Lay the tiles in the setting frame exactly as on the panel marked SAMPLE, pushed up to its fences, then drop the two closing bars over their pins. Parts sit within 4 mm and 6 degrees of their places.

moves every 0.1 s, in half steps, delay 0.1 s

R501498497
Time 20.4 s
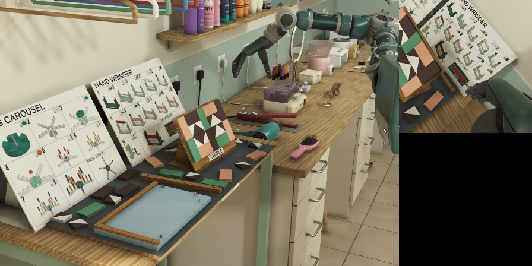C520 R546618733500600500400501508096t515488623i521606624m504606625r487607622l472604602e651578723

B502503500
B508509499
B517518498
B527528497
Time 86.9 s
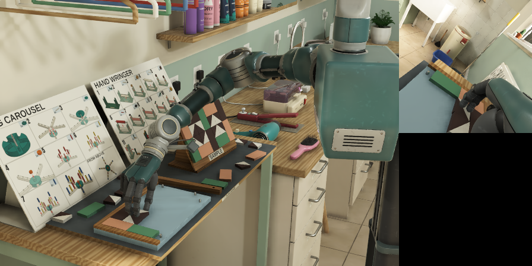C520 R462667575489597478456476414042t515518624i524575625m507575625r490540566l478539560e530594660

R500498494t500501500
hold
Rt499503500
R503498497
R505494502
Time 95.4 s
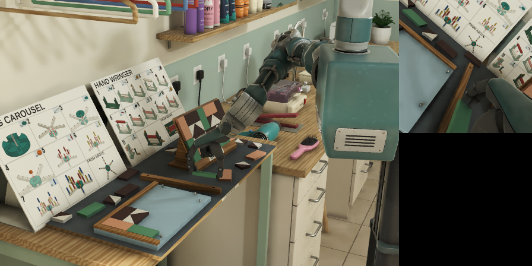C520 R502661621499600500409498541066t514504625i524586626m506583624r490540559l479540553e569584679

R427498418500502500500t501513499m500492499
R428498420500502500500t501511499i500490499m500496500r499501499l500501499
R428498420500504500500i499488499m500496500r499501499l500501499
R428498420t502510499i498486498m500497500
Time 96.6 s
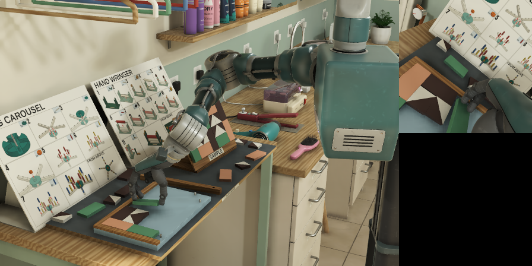C520 R467663584499600501410499544055t514509624i524584626m506575624r490543556l478542551e518594648

hold
R501498497500502500500
R502500499
R503504503
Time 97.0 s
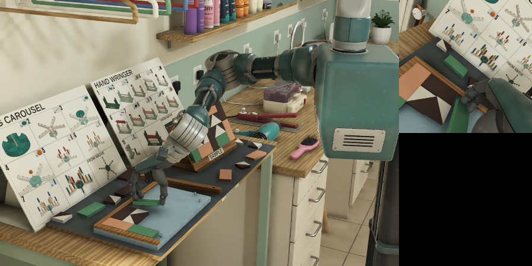C520 R467663584499600500411499545055t514509624i524584626m506575624r490543556l478542551e518594648

R506510504
R506512504
R503512501
R502508499
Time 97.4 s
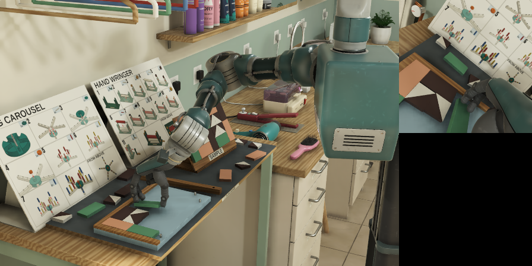C520 R468666585499600500411499545055t514509624i524584626m506575624r490543556l478542551e519595648

R501506497t502509500i499490499
Rt501503500i500497500
Rt500499500i500501500m500501500
Rt500499500m500502500
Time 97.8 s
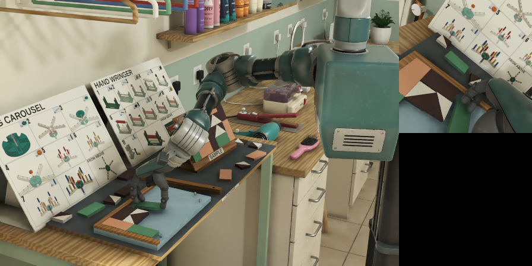C520 R467667585499600500411499545056t514509624i524584626m506575624r490543556l478542551e519596648

Rt500498500i500502500m500503500
Rt500497500i500503500m500504500
Rt500492500i500509500m500513501r500499502l500500503
Rt501489500i500512500m500518501r500498506l501498505
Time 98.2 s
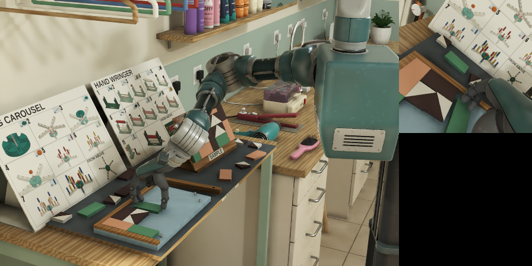C520 R467667585499600500411499545061t514506624i524587626m506579624r490543556l478542551e519596648

Rt501492500i500508500r500498504l500498503
Ri500503500r500498506l501498505
Rr500499505
Rl501499504
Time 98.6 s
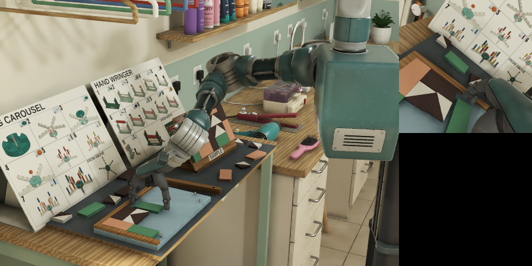C520 R467667585499600500411499545084t515497624i524597626m506596625r490540562l478539556e519596648

Rl500500502
Rr500500502
Rr500500501
R504498499501500502500
R505500509507500512500
R508500516512502521500
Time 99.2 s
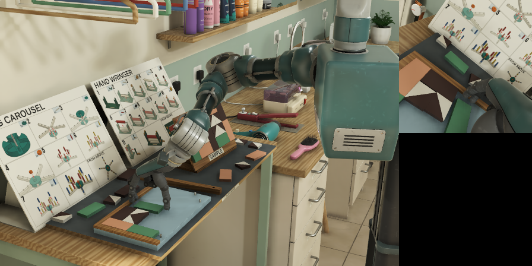C520 R467667585498600500411498545084t515497624i524597626m506596625r490540566l479539559e519596648

R504502518509502518500e504500505
R494504513e501494504
R483504506e501498502
R480502499e497500497
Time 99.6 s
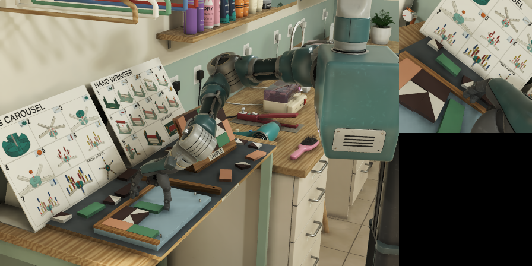C520 R467667589488599506412486545084t515497624i524597626m506596625r490540566l479539559e520596649

R479498495
R482498496
R484498497
R489500498
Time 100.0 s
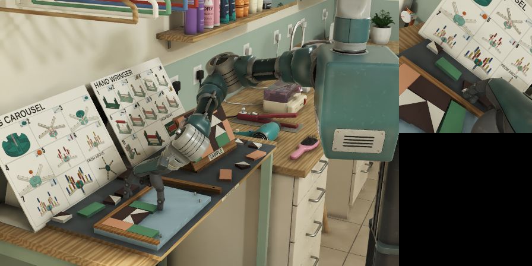C520 R463667589488599506412486545084t515497624i524597626m506596625r490540566l479539559e519596648

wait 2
R501498497
Rt500502500
hold
R507494495
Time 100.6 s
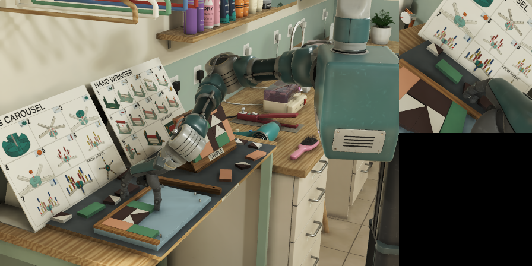C520 R461668589488599506412487545085t515496624i524597626m506596625r490540566l479539559e518596648

R508486493
R497470491
R475460490499500498500t500504500i500499500m500497500
R441468485499498496500t500509500i500493500m500492500e479480478
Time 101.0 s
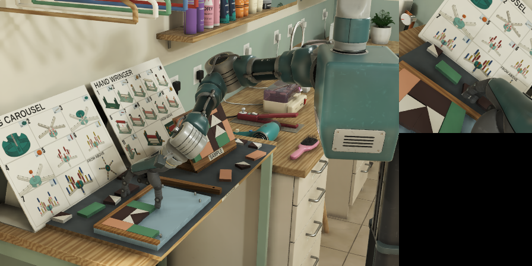C520 R461665588488599506412486545083t515498624i524597626m506596625r490540566l479539559e518595648

R411486479498498494500t500513500i500489500m500488500e468486460
R397496474497498492500t500513500i500490499m500488500e461492446
R395498475497498492500t500511500i500490500m500488500e461498440
R395498475496500495500t500504500i500490500m500495500e464500437
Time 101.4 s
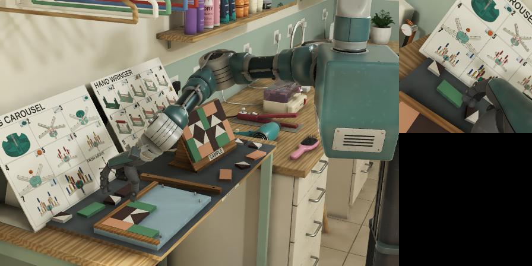C520 R445661584492600504411491545061t515510624i524586626m506585625r490540566l479539559e512592640

R395496475497500497500t500503500i500495500m500496500e465504428
R397496476497498497500t500499500i499500500m500499500e464506419
R404500476498498494500t500504500i500499500m500496500r500500499e468506412
R425510481t500501500i500498500m500499500r500500501
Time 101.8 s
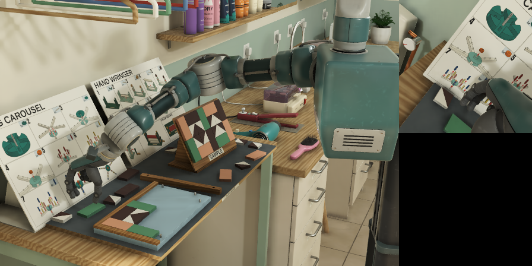C520 R424661579497600502410496544048t515515624i524579625m506578625r490540566l479539559e505592626

R448518487497500499500t500503500m500499500r499500500
R476516494t499500500m500501500r500500501
Rt499500500
Rt500499500
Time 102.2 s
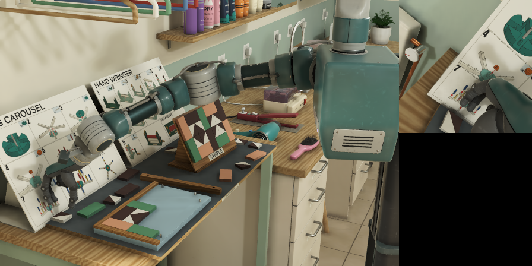C520 R412664577500600500410500544044t515517624i524577625m506576625r490540566l478539559e501594614

hold
R501502497
R501520497
R504538499503502501500
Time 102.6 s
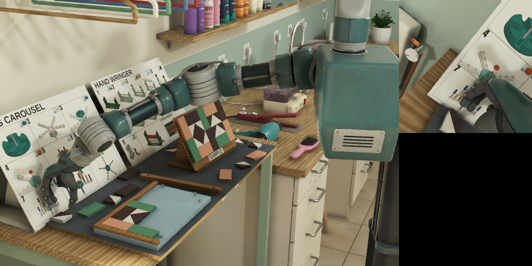C520 R412664577499600500410499544046t515516624i524577625m506577625r490540566l478539559e501595614

R504542499
R503534497
R501522497
R502518499
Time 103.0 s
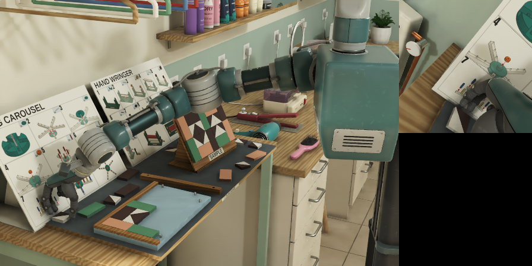C520 R412671577499600501411498545045t515516624i524577625m506576625r490540566l478539559e502599611

hold
R503508501m500504501
hold
Rt500501500m500506501
Rt500503500i500497500m500500501
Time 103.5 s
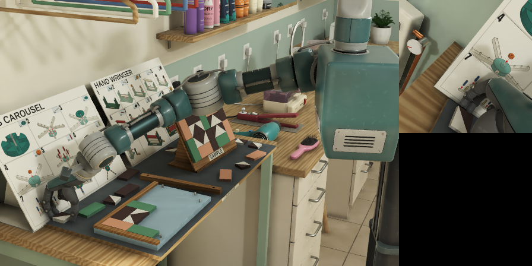C520 R412673577498600501411498545044t515517624i524577625m506574625r490540566l478539559e502600610

Rt500505500i500495500m500497501
Ri500495500m500496501
Ri500495500m500502500
R502506499500500500500t500506500i500495500
Ri500495500
